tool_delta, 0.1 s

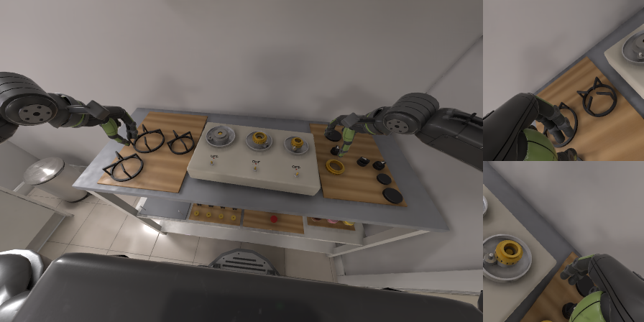R 317 403 377, -1 100 0, -7 0 100, 81, tips 15 -2 125, 23 94 125, 6 95 125, -10 40 66, -22 40 59. L -339 349 342, 0 100 0, -10 0 -100, 13, tips 15 -33 124, 24 -61 125, 6 -61 125, -10 -40 66, -21 -39 59. Base. Camera 544, 0 80 60, 100 0 0

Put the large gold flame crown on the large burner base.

R457480535500500500499t500500500i500500500m500500500r500500500l501499501 L500499500t500500500i500500500m500500500r500500499l501500500 B500500500
